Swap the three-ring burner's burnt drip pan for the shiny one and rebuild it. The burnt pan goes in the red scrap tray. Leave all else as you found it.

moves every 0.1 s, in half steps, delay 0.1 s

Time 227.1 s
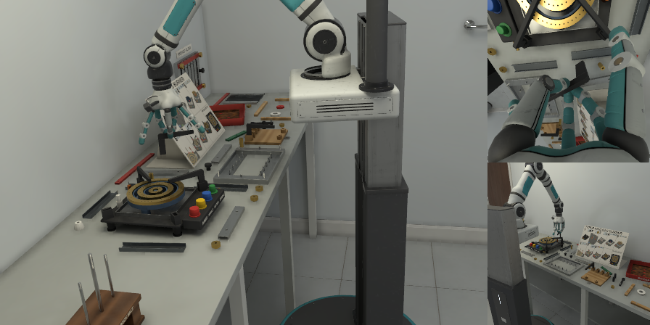C522 R424636647502600501473500596004t500490646i592470645m506508646r494508646l400468640e494500641

R434490393500486500500
R431490392498486501500
R432492394498486501500
R435492395498486501500
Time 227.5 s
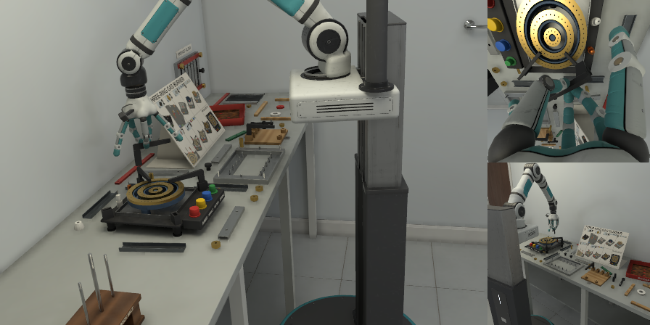C522 R411634626502600501464499593004t500490646i592470645m506508646r494508646l400468640e489505633

R435492395498486501500
R440504403498488501500
R449524418498490501500
R463548440498492501500
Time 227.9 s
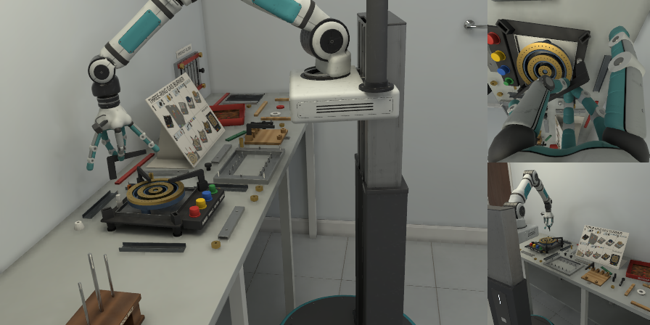C522 R397635604502600501455500589004t500490646i592470645m506508646r494508646l400468640e481516622

R478570464498494501500
R489572483
R498554497
R501530502
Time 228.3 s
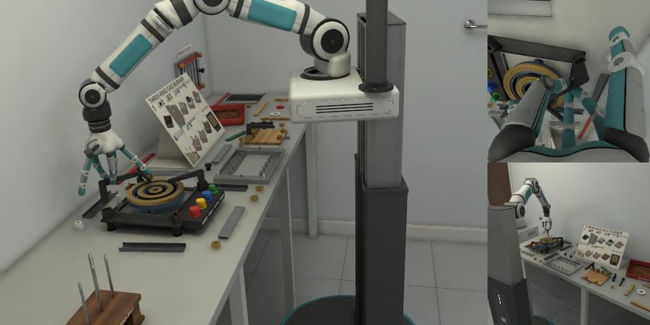C522 R392651596502600501452500588004t500490646i592470645m506508646r494508646l400468640e473531617

hold
R502498503500500500500
hold
hold
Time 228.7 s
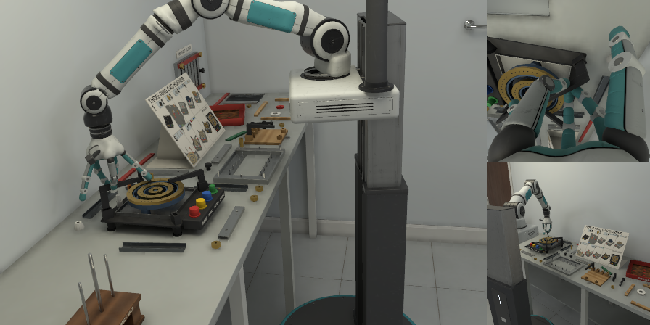C522 R392652596502600501452500588004t500490646i592470645m506508646r494508646l400468640e473532617

R503500501
R506502501
R506504501502500499500
R504506502
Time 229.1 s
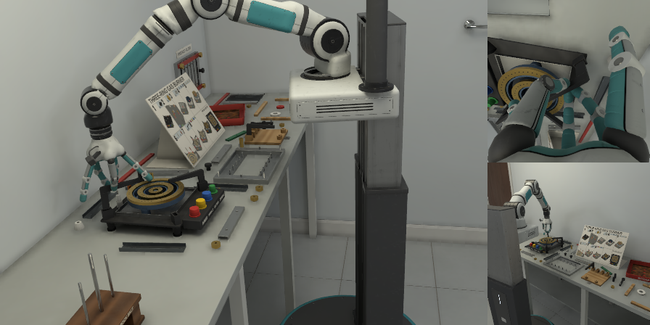C522 R392653596503600502452500588004t500490646i592470645m506508646r494508646l400468640e473533616

R501508502
R501508502
R503508501
R504508502
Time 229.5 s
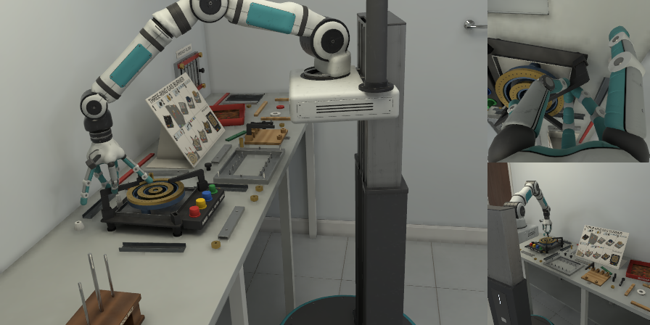C522 R392656596503600502452500588004t500490646i592470645m506508646r494508646l400468640e472535616

R504508502
R501508502
R501508502
R503506501
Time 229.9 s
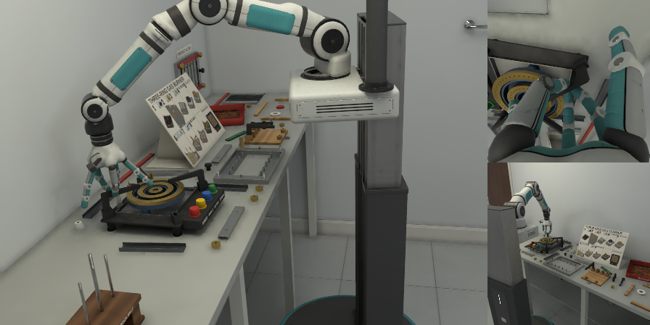C522 R392658596503600502452500588004t500490646i592470645m506508646r494508646l400468640e471536616

R503506501
R501506502
R502504503
hold
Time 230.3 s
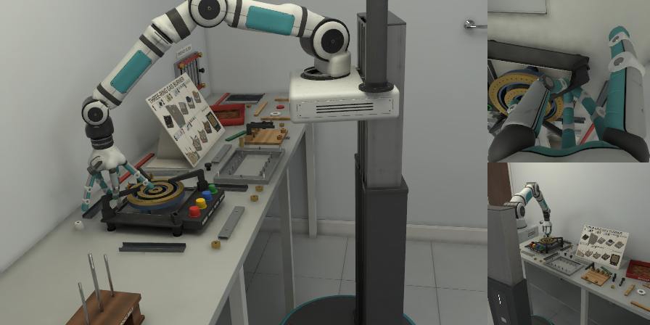C522 R392660596503600502452500588004t500490646i592470645m506508646r494508646l400468640e471537616

hold
hold
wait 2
R505496504
hold
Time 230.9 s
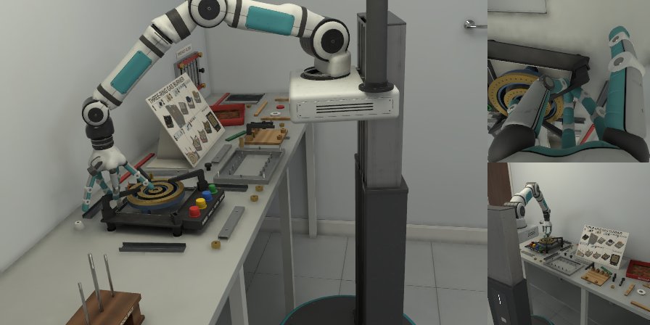C522 R392660596503600502452500588004t500490646i592470645m506508646r494508646l400468640e471537616

hold
hold
R502500503t500510494m493491493r506494495
Rt500501500m499499500r501499500
Rt500499500m500501500r500501500
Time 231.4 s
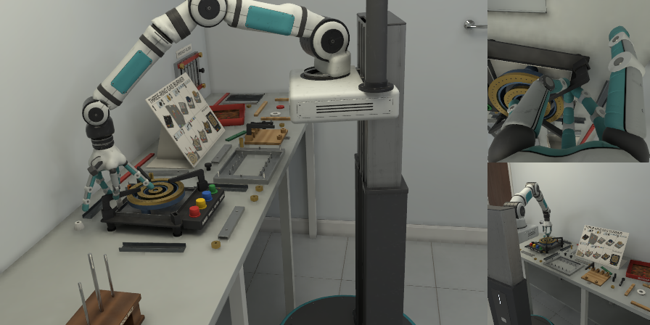C522 R392660596503600502452500588005t500489646i592470645m506508646r494508646l400468640e471537616

R504496502r500501500
R504486502t500499499m500500499r500501499
R504470502m500500499r499501499
R507450507t500496499m502503499r498503499
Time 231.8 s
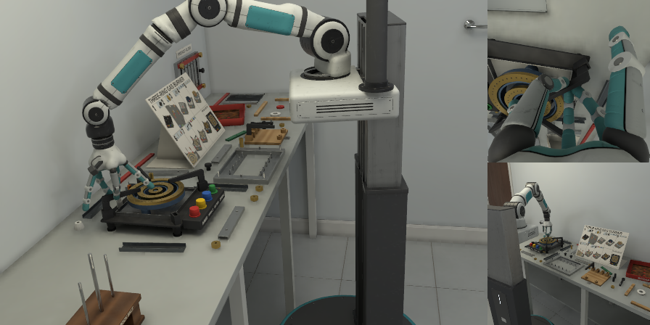C522 R392659597503600502452500588009t500487646i592470645m507510647r493510647l400468640e471537616

R512442516t500495500i510497494m503504500r497503500l494498495
R522454536498504501500t500496500i516495490r498503500l491497493
R536474555500508500500t500498501i515495489r498502501l490497492
R551488579500512500500i513496490l492497493
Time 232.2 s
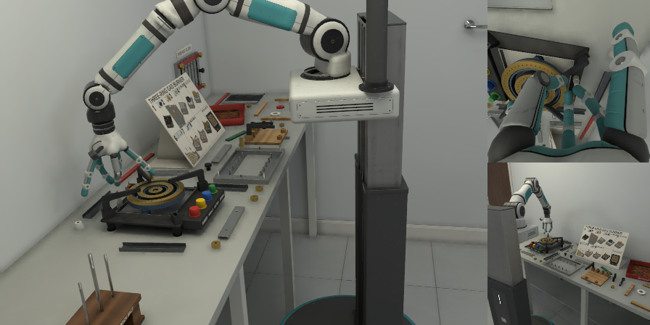C522 R395650600502600502453500588017t500483646i599468640m509513646r491513646l396466637e475527619

R562496596500514500500l495498495
R570500605500514500500i506498495r500501500
R571502604500514500500l497499497
R571502604500514500500
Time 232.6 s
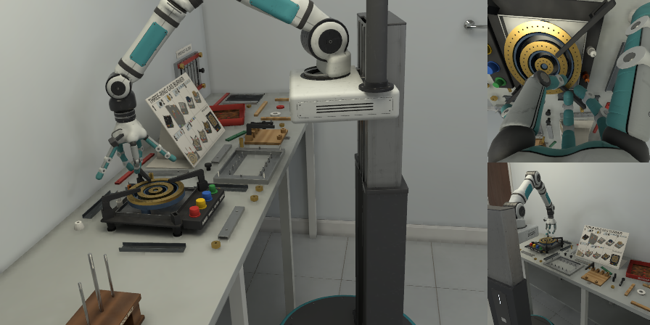C522 R409649622502600501463500593019t500482647i612463630m510514647r490514646l391464632e482514631

R570500605500514500500
R571500607500514500500l496499496
R571500607500514500500
R570502605500514500500
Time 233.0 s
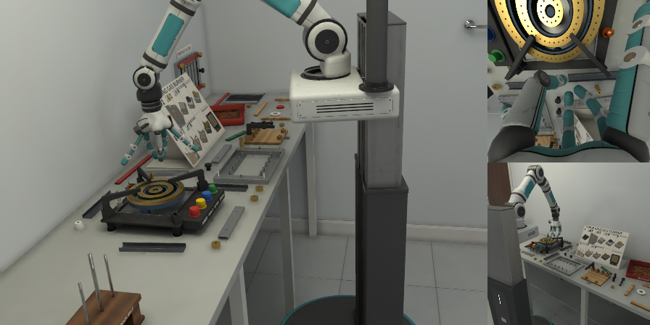C522 R422649642502600500471500596019t500482647i612463630m510514647r490514646l390464631e486508639

R570502605502514499500
R570502605502516499500
R570500605500516500500
R570500605500514500500
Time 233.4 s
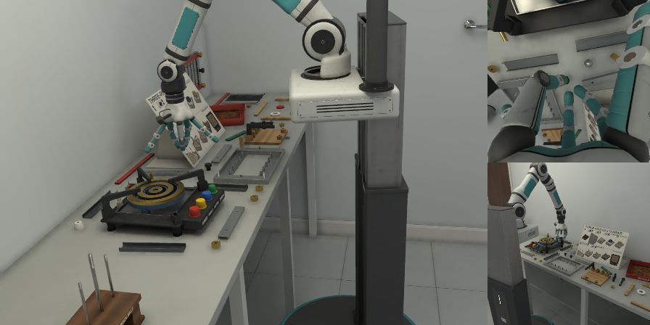C522 R439650667502600500484501599019t500482647i612463629m510514647r490514646l389464631e494502654

R570500605502514499500
R570502605502514499500
R571502604503514501500
R570502605501514502500
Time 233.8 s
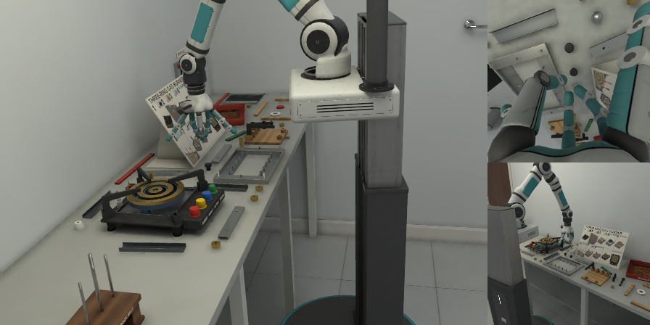C522 R454650690501600499494501600019t500482647i612463629m510514647r490514646l389464631e501501666

R570502602500514500500
R569502603502514499500
R570502605502514499500
R571500604502514499500
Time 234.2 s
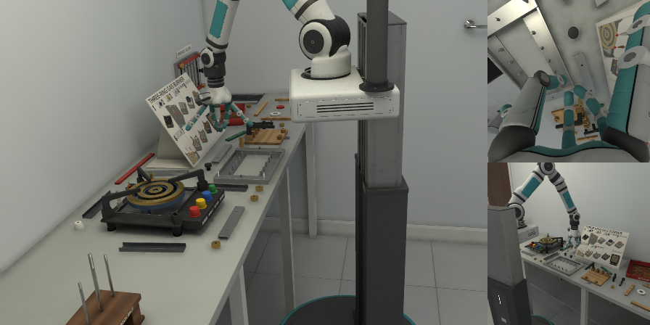C522 R469651712501600499505501600019t500482647i612463629m510514647r490514646l389464631e509502678

R570500602503516501500
R569500603503516501500
R569502603502514499500
R565502598500512500500
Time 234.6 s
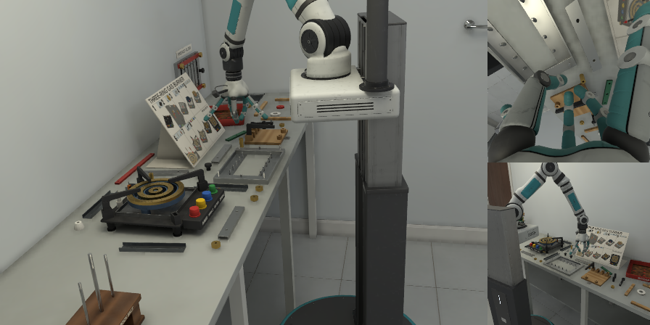C522 R482652732500600500515500599019t500482647i612463629m510514647r490514646l389464631e515504687

R560504590500512500500
R548516569502510499500
R533530546502506499500
R518534522503504501500
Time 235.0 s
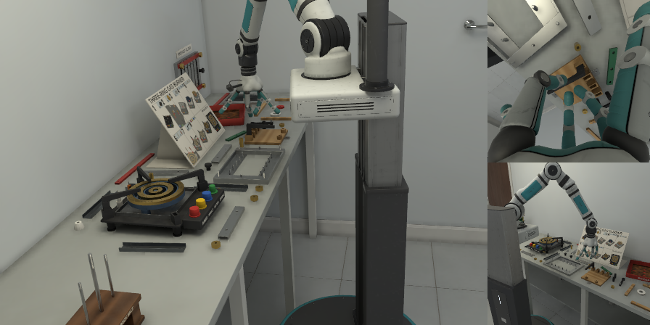C522 R495654752500600499524501597019t500482647i612463629m510514647r490514646l389464631e522510697

R507530507
R503516501
R501506497
hold
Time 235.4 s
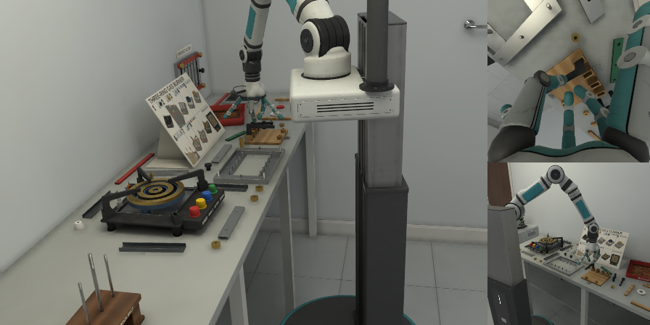C522 R497660755500600500525500597019t500482647i612463629m510514647r490514646l389464631e522514701

R501498497
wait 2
R500496496
hold
R500498496
